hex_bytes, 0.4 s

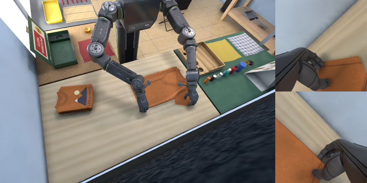R 106 802 321, 0 100 0, 42 0 -91, 27, tips 13 19 105, 17 59 105, 3 59 106, -11 60 102, -23 61 91. L 418 802 374, 0 100 0, -41 0 91, 33, tips 12 -17 104, 17 -62 106, 3 -62 105, -10 -62 103, -23 -64 91. Base. Camera 819, 7 88 48, 100 -8 0

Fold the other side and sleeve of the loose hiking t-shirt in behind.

8027FE82F800800800A9A8008008008008008008008008008008008008008008008057FF830800800800987800800800800800800800800800800800800800800800800800800
